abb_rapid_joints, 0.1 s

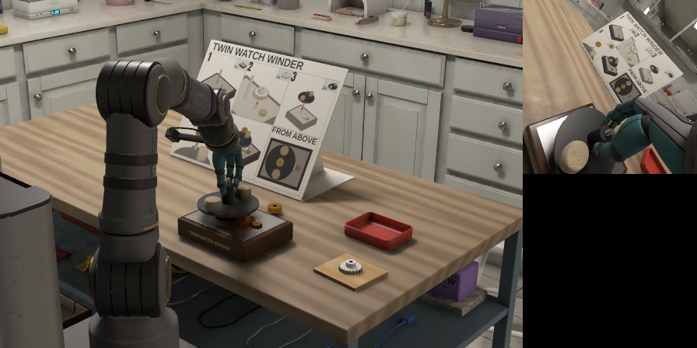R joints -43 6 -16 111 -5 27 11, 470 210 108, 0 0 -100, 94 34 0, 31, tips 13 18 104, 20 61 105, 6 61 105. Torso joints 475. Base. Camera -614 -857 732, 69 62 -37, 67 -74 0
MoveAbsJ [-42.8,6.0,-16.5,110.6,-5.5,26.9,10.8], vmax, fine, tool0;
g_MoveTo 30.6;
Set_thumb [12.5,18.2,104.5];
Set_index [20.0,61.4,105.3];
Set_middle [5.6,61.5,105.3];
Set_torso [474.8];
Set_base [0.0,0.0,0.0];

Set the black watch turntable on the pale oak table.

MoveAbsJ [-42.8,6.2,-16.4,110.7,-5.4,26.6,10.8], vmax, fine, tool0;
g_MoveTo 31.1;
Set_thumb [12.2,17.6,104.6];
Set_index [20.2,61.9,105.5];
Set_middle [5.8,61.7,105.5];
Set_base [0.2,0.0,0.0];
